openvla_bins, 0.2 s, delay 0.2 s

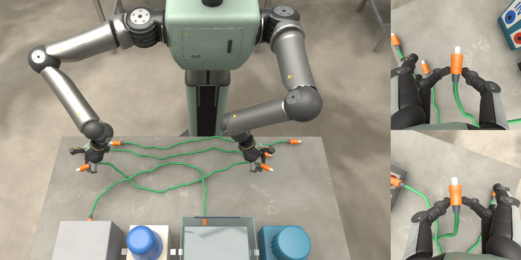R -450 150 1237, -47 60 65, -41 -80 44, 17, tips 0 -18 144, 23 78 145, 0 17 146, -23 78 145. L 275 146 1231, 48 60 64, -45 79 -41, 18, tips 0 19 144, 23 -78 145, 0 -16 146, -23 -79 145. Base. Camera 1286, -1 -50 -86

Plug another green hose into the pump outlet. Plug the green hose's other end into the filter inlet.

151 126 123 127 114 102 5 128 128 128 128 128 128 128 128 128 128 128 128 130 127 124 128 142 154 6 128 128 128 128 128 128 128 128 128 128 128 128 128 128 128
